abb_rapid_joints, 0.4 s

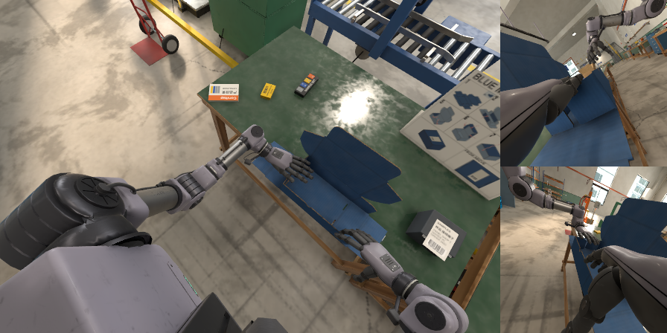R joints 4 21 116 69 -96 -34, 396 -196 930, -20 26 -94, 45 88 15, 96, tips 15 -20 119, 27 114 120, 5 114 121, -17 112 118, -41 107 99. L joints 14 10 77 81 -80 -81, 487 120 829, 8 -58 -81, -25 78 -58, 28, tips 53 -105 74, 30 -143 97, 5 -153 102, -20 -144 97, -45 -124 82. Torso joints 510. Base. Camera 199 42 1597, 25 27 -93, 73 -68 0
T_ROB_R: MoveAbsJ [3.5,21.0,116.4,69.3,-96.0,-33.9], vmax, fine, tool0;
T_ROB_R: g_MoveTo 96.0;
T_ROB_R: Set_thumb [15.1,-19.8,118.9];
T_ROB_R: Set_index [26.8,113.8,120.1];
T_ROB_R: Set_middle [5.0,113.7,120.9];
T_ROB_R: Set_ring [-16.7,111.8,118.5];
T_ROB_R: Set_little [-40.8,107.0,99.3];
T_ROB_L: MoveAbsJ [13.6,9.6,77.2,81.2,-80.0,-80.8], vmax, fine, tool0;
T_ROB_L: g_MoveTo 27.5;
T_ROB_L: Set_thumb [53.1,-105.4,73.5];
T_ROB_L: Set_index [30.2,-142.8,97.2];
T_ROB_L: Set_middle [5.0,-153.1,101.8];
T_ROB_L: Set_ring [-20.1,-144.3,97.1];
T_ROB_L: Set_little [-44.8,-124.1,82.4];
Set_torso [509.8];
Set_base [0.0,0.0,0.0];

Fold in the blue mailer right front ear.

T_ROB_R: MoveAbsJ [-5.4,28.9,120.4,67.9,-88.6,-54.0], vmax, fine, tool0;
T_ROB_R: Set_thumb [15.1,-12.5,122.9];
T_ROB_R: Set_index [25.8,106.6,124.2];
T_ROB_R: Set_middle [5.0,107.5,124.9];
T_ROB_R: Set_ring [-16.6,106.6,121.9];
T_ROB_R: Set_little [-39.7,102.9,102.3];
T_ROB_L: MoveAbsJ [13.3,8.8,75.9,79.2,-79.5,-81.6], vmax, fine, tool0;
T_ROB_L: g_MoveTo 29.7;
T_ROB_L: Set_thumb [55.6,-103.2,74.6];
T_ROB_L: Set_index [30.6,-142.1,97.9];
T_ROB_L: Set_middle [5.0,-152.4,102.5];
T_ROB_L: Set_ring [-20.3,-144.3,97.0];
T_ROB_L: Set_little [-43.7,-120.1,88.0];
Set_torso [508.5];
